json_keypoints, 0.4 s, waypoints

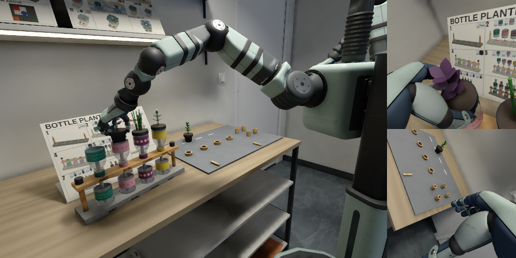R 389 -235 1133, 1 0 -100, 64 76 1, 81, tips 13 -10 103, 18 89 104, 3 90 105, -11 90 102. L 211 760 1045, 44 -7 -90, -14 -99 1, 53, tips 13 -9 104, 20 -74 105, 5 -74 105, -8 -36 47. Base. Camera -463 679 1218, 93 -24 -28, -27 -96 -5
{"right": {"points": [387.6, -235.0, 1252.8, 356.1, -273.4, 1132.5, 421.0, -196.5, 1133.1], "thumb": [12.5, -10.4, 103.3], "index": [17.7, 89.0, 104.3], "middle": [3.3, 89.6, 105.3], "ring": [-10.5, 89.9, 102.2]}, "left": {"points": [158.7, 768.1, 1152.6, 206.3, 724.1, 1045.3, 216.6, 795.9, 1044.9], "thumb": [12.9, -8.6, 104.4], "index": [20.1, -73.7, 105.3], "middle": [5.3, -73.8, 105.1], "ring": [-8.5, -36.0, 47.1]}, "base": [0.0, 0.0, 0.000]}

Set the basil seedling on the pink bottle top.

{"right": {"points": [387.7, -235.2, 1252.7, 356.1, -273.6, 1132.4, 421.0, -196.8, 1132.9]}, "left": {"points": [158.4, 768.2, 1142.1, 207.1, 731.6, 1034.8, 215.3, 788.7, 1034.5], "thumb": [13.2, -19.6, 103.4], "index": [19.8, -68.5, 105.4], "middle": [5.3, -67.0, 104.4], "ring": [-8.5, -36.1, 47.0]}, "base": [0.0, 0.2, 0.000]}
